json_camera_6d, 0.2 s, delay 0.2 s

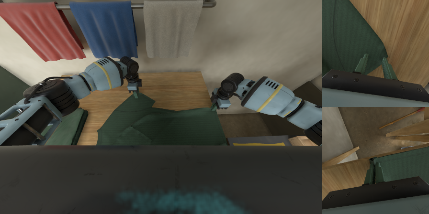R 317 6 649, 1 54 84, 3 84 -54, 4. L -155 -88 695, 0 54 84, 0 -84 54, 40. Base. Head 0 57. Camera 1351, 0 -54 -84
{"right": {"position": [0.317, 0.006, 0.649], "rotation": [0.999, -0.032, 0.011, 0.033, 0.841, -0.541], "gripper": 0.004}, "left": {"position": [-0.155, -0.088, 0.695], "rotation": [-1.000, -0.004, -0.002, 0.003, -0.843, 0.538], "gripper": 0.040}, "base": [0.000, 0.000, 0.000], "head": [0.001, 1.001]}

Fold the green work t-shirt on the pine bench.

{"right": {"position": [0.317, 0.006, 0.649], "rotation": [0.999, -0.032, 0.010, 0.033, 0.840, -0.542], "gripper": 0.003}, "left": {"position": [-0.159, -0.079, 0.709], "rotation": [-1.000, -0.005, -0.001, 0.004, -0.843, 0.537], "gripper": 0.040}, "base": [0.000, 0.000, 0.000], "head": [0.001, 1.001]}
